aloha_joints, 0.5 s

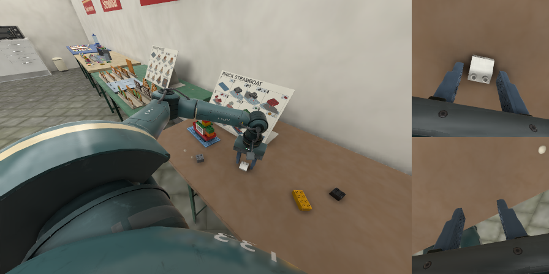R joints 111 89 -112 128 90 -89 -123, 321 -365 883, 0 0 -100, -30 -95 0, 48. L joints 79 49 -92 100 -99 82 69, 462 227 795, 0 0 -100, -29 96 0, 49. Torso joints 319. Base. Head 47 40. Camera 87 63 1257, 52 56 -64, 74 -68 0
[1.375, 0.847, -1.597, 1.745, -1.730, 1.429, 1.204, 0.45, 1.933, 1.554, -1.947, 2.237, 1.567, -1.555, -2.151, 0.44, 0.319, 0.000, 0.000, 0.000, 0.829, 0.699]

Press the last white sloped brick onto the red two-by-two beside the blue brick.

[1.365, 0.845, -1.601, 1.740, -1.739, 1.417, 1.199, 0.19, 1.933, 1.554, -1.947, 2.237, 1.567, -1.555, -2.151, 0.44, 0.319, 0.000, 0.000, 0.000, 0.829, 0.699]
